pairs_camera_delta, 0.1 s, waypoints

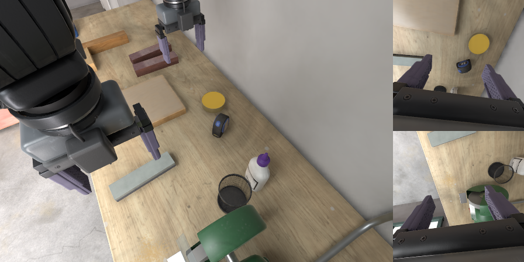R -111 49 292, 5 56 82, 87 -43 24, 94. L -35 -222 567, 7 59 81, 88 -42 23, 94. Camera 1478, -5 -56 -82

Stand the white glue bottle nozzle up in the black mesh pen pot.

R: position x=+0 y=+0 z=-1 | L: position x=+41 y=+61 z=-21 rotation rx=-3.8 ry=+2.0 rz=-0.3
